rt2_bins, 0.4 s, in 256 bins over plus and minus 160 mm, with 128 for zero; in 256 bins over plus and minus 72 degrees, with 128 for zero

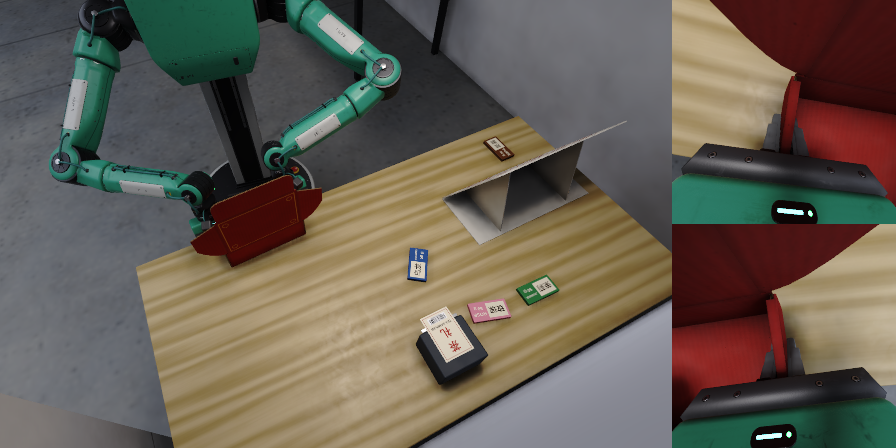R 633 -91 805, 36 6 -93, 24 -97 3, 9. L 592 135 807, 46 10 -88, 22 -98 0, 11. Base. Camera 1277 97 1777, -54 12 -83, 27 96 -3

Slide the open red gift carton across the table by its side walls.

0 128 128 128 128 128 128 246 128 128 120 128 127 128 233 128 128 128
